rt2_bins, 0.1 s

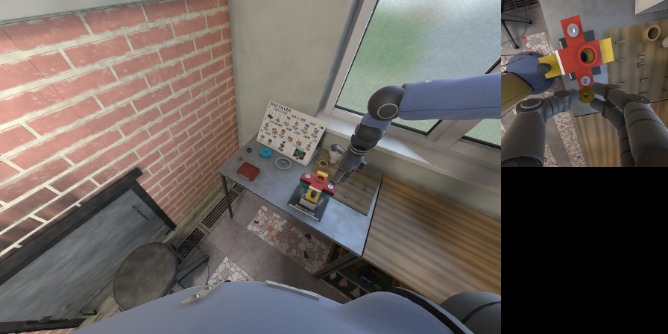R 579 -363 1063, 1 -1 -100, 67 -75 2, 19, tips 0 -21 175, 15 20 177, -15 21 177. Base. Head 2 50. Camera 133 -6 1671, 64 3 -77, 4 -100 -1

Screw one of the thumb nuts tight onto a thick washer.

0 129 129 125 130 127 128 248 128 128 128 128 128 128 128 128 128 128 128 128 128 128
